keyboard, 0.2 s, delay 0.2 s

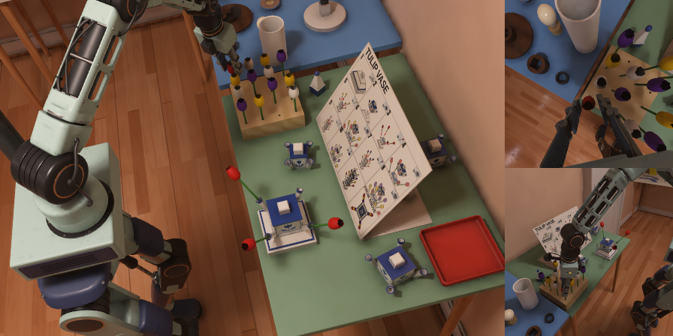R -209 1118 1129, 11 98 16, 83 0 -55, 38. Base. Camera 1212, -11 82 56, 99 13 0

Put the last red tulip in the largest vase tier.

> x16
